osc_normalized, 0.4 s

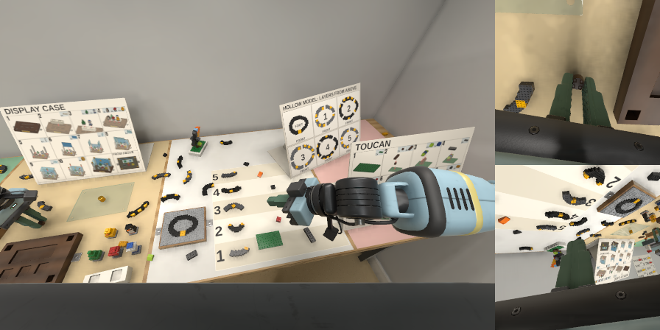R 396 -69 166, 37 65 -67, -83 55 7, 0. L 399 702 26, -1 0 -100, -100 -1 1, 14. Base. Head 0 48. Camera 150 1 589, 67 0 -74, 0 -100 0

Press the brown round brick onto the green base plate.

[-0.080, -0.116, -0.056, 0.288, 0.545, -0.437, 1.00, -0.009, -0.145, 0.458, 0.004, -0.006, 0.020, 0.99, 0.000, 0.000, 0.000, 0.000, 0.000]
